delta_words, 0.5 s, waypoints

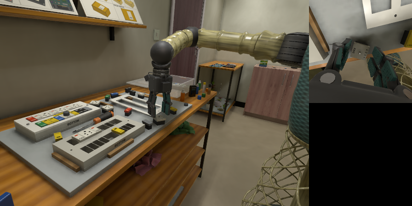R 33 286 707, 1 100 0, 88 -1 47, 53. Base. Camera 1138, 2 34 94, 100 -5 0

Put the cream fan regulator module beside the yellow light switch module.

R down 14 tipaway 0 B500500501
